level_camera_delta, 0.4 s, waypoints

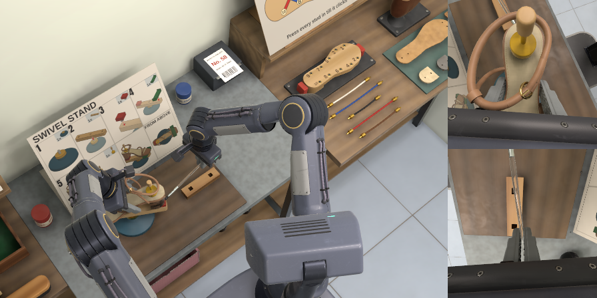R 3 1683 868, 1 100 0, -72 1 69, 4. L -184 1664 735, 49 87 11, 21 0 -98, 50. Base. Camera 2590, 4 88 48, 100 -4 0

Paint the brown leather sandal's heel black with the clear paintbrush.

R430502549500445501496 L502501500500501500483 B500500500
